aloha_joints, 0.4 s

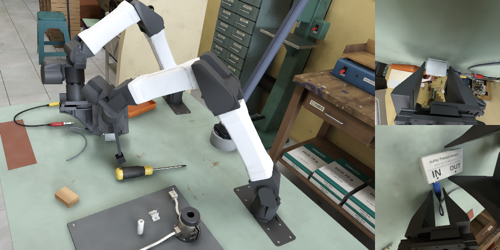R joints 8 29 95 48 66 17, 415 -169 17, 5 42 -91, 12 90 42, 24. L joints 45 39 83 27 55 -44, 372 -118 17, -11 -70 -70, 99 -16 0, 54. Camera 565 638 605, -44 -70 -55, -89 44 16
[0.791, 0.675, 1.456, 0.467, 0.964, -0.765, 0.72, 0.137, 0.511, 1.666, 0.843, 1.148, 0.299, 0.32]

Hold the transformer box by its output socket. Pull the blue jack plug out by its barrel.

[0.791, 0.681, 1.451, 0.472, 0.960, -0.770, 0.43, 0.136, 0.514, 1.665, 0.844, 1.147, 0.302, 0.03]
